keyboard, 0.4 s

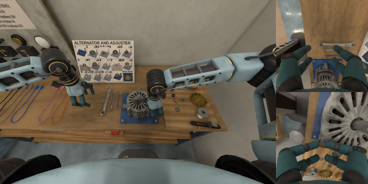R 80 468 224, 8 100 2, -26 0 97, 10, tips 19 -13 109, 19 13 109, -19 13 109, -19 -14 109. L -258 414 253, 0 100 1, 1 -1 100, 55, tips 19 35 132, 19 -36 131, -19 -35 131, -19 35 131. Base. Head 0 54. Camera 578, 0 81 58, 100 0 0

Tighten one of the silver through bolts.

R> a3 f1 w4 q13 L> x1
